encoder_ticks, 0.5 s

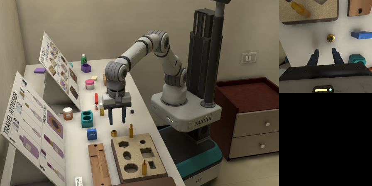R joints -29 38 59 0 82 -42, 626 319 46, 0 0 -100, 95 -33 0, 42. Torso joints 200. Camera 1155 1300 763, -48 -74 -47, -84 54 1
1714,2484,2722,2049,2986,1574,42,200

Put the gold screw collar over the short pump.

1706,2582,2551,2047,3058,1557,42,200
